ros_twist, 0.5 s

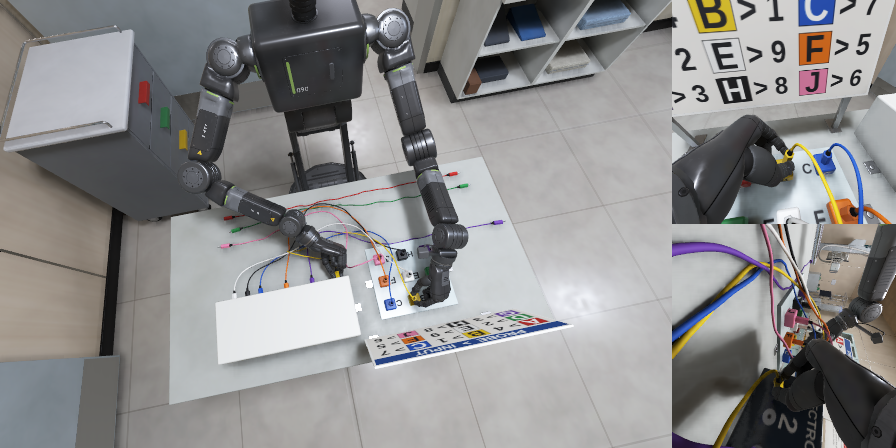R 568 -45 47, 84 0 -55, 0 100 0, 2, tips 16 33 125, 16 55 127, 7 45 63, -10 43 56, -22 42 51. L 690 169 71, 9 -54 -84, -99 -17 0, 1, tips 15 -36 124, 16 -60 125, 6 -45 62, -11 -43 56, -22 -42 51. Base. Camera 770 -48 1003, -36 3 -93, 19 98 -5

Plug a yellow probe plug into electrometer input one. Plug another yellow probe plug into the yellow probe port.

right_twist: {linear: {x: 0.000, y: 0.000, z: 0.000}, angular: {x: 0.00, y: 0.00, z: 0.00}}
right_gripper: {position: 0.000}
right_thumb: {thumb_x: 0.000, thumb_y: 0.000, thumb_z: 0.000}
right_index: {index_x: 0.000, index_y: 0.000, index_z: 0.000}
right_middle: {middle_x: 0.000, middle_y: 0.000, middle_z: 0.000}
right_ring: {ring_x: 0.000, ring_y: 0.000, ring_z: 0.000}
right_little: {little_x: 0.000, little_y: 0.000, little_z: 0.000}
left_twist: {linear: {x: -0.001, y: 0.006, z: -0.006}, angular: {x: 0.00, y: 0.00, z: 0.00}}
left_gripper: {position: 0.000}
left_thumb: {thumb_x: 0.000, thumb_y: 0.000, thumb_z: 0.000}
left_index: {index_x: 0.000, index_y: 0.000, index_z: 0.000}
left_middle: {middle_x: 0.000, middle_y: 0.000, middle_z: 0.000}
left_ring: {ring_x: 0.000, ring_y: 0.000, ring_z: 0.000}
left_little: {little_x: 0.000, little_y: 0.000, little_z: 0.000}
cmd_vel: {linear: {x: 0.000, y: 0.000}, angular: {z: 0.000}}
